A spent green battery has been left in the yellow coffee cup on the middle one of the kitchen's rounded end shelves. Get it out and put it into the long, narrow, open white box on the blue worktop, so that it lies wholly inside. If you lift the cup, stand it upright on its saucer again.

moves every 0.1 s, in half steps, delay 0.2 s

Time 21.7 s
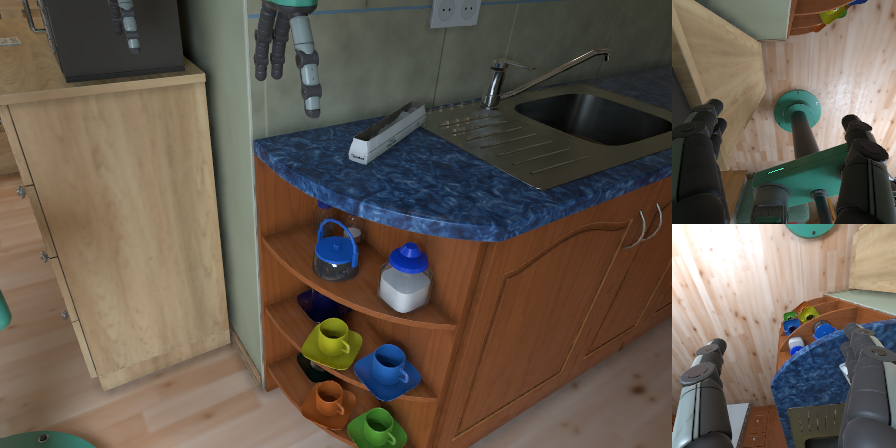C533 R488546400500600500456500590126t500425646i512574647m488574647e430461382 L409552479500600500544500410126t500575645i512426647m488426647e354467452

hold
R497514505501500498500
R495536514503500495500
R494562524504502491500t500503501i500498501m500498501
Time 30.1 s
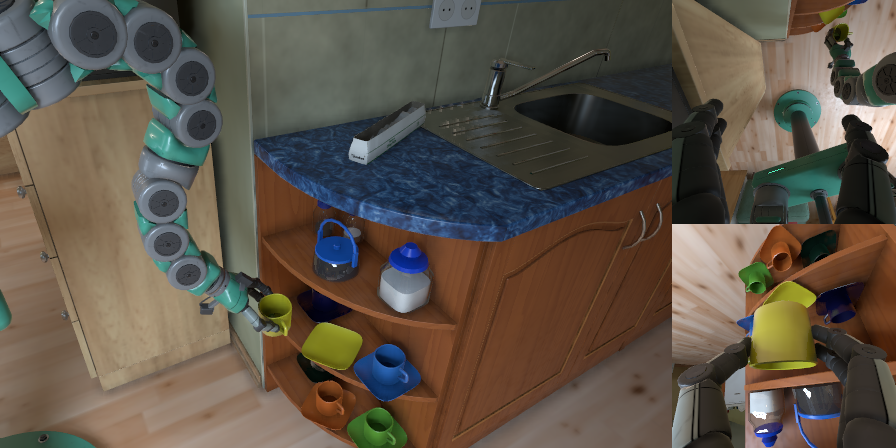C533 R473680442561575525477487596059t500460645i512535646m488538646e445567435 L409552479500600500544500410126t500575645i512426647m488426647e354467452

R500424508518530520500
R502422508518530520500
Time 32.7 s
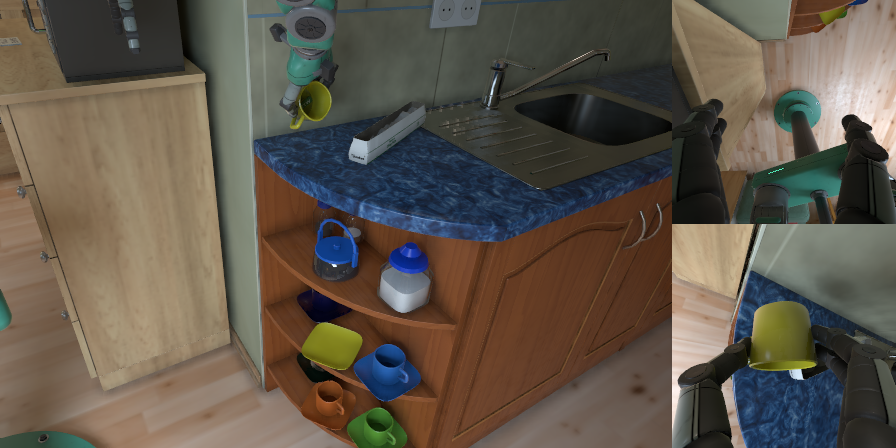C533 R493574475493576564558451565059t500460645i512535646m488538646e448485402 L409552479500600500544500410126t500575645i512426647m488426647e354467452

R566504570518482506500
R562504564516484504500
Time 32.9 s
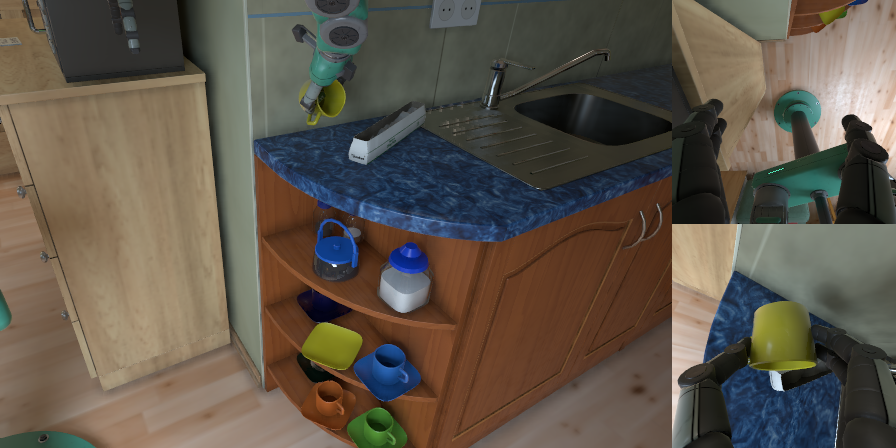C533 R499574483486572567554448567059t500460645i512535646m488538646e459492405 L409552479500600500544500410126t500575645i512426647m488426647e354467452

R557506559516486504500
R547506552514488505500
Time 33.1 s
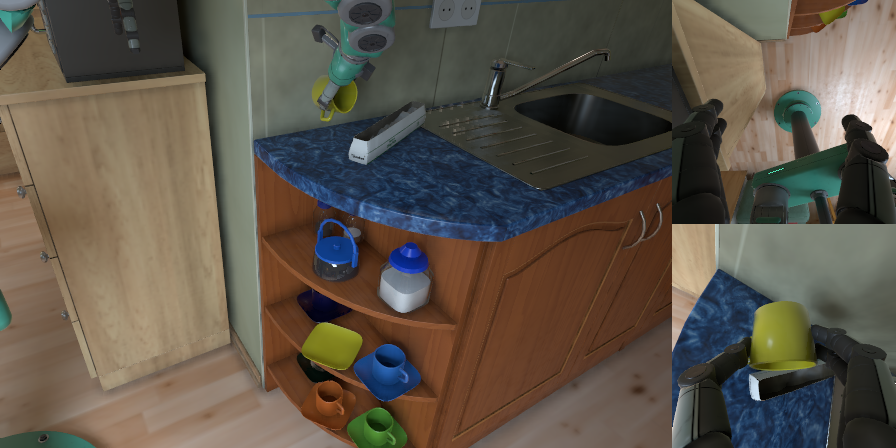C533 R507575491479568570550446567059t500460645i512535646m488538646e473505409 L409552479500600500544500410126t500575645i512426647m488426647e354467452

R538504542511490503500
R525502524509494502500
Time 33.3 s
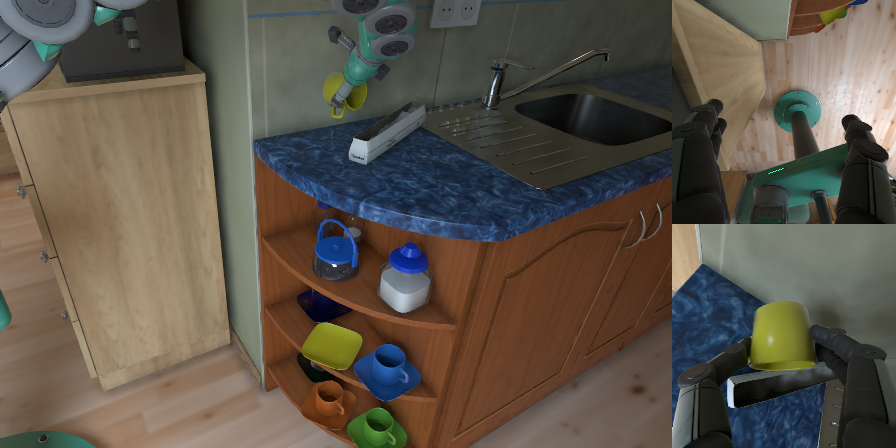C533 R512575497474565572548444568059t500460645i512535646m488538646e480514412 L409552479500600500544500410126t500575645i512426647m488426647e354467452

hold
hold
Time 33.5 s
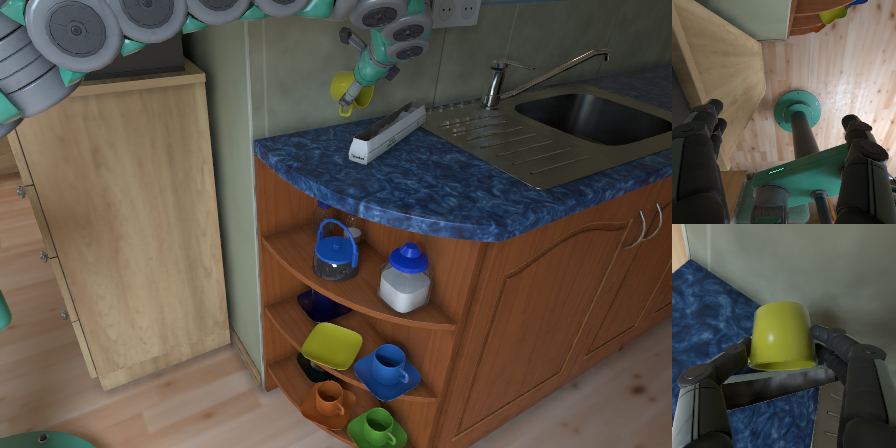C533 R515576500472563573546443568059t500460645i512535646m488538646e484520414 L409552479500600500544500410126t500575645i512426647m488426647e354467452

hold
R503506497508500506500
